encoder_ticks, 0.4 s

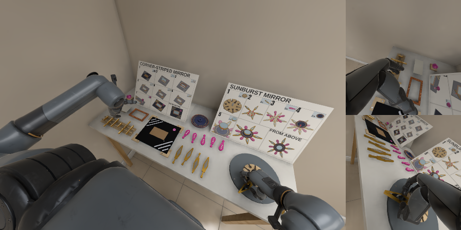R joints -8 66 -34 138 34 -44 12, 395 -165 24, 5 2 -100, 70 72 5, 8, tips 16 28 108, 25 61 109, 6 45 63, -14 42 56. L joints -41 63 40 127 -135 88 -28, 375 509 164, 70 7 -71, 53 -72 45, 96, tips 17 13 122, 29 -106 123, 6 -107 125, -18 -107 121. Torso joints 639. Base. Camera 117 42 612, 57 36 -74, 54 -84 0
1953,2801,1661,3615,2434,1550,2188,8,16,28,108,25,61,109,6,45,63,-14,42,56,1578,2765,2507,3498,511,3048,1734,96,17,13,122,29,-106,123,6,-107,125,-18,-107,121,639,0,0,2048

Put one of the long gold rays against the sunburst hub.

1978,2767,1636,3608,2406,1513,2203,0,18,37,104,24,52,105,6,45,63,-13,43,56,1578,2765,2507,3498,511,3048,1734,96,17,13,122,29,-106,124,6,-107,125,-18,-107,121,639,0,0,2048
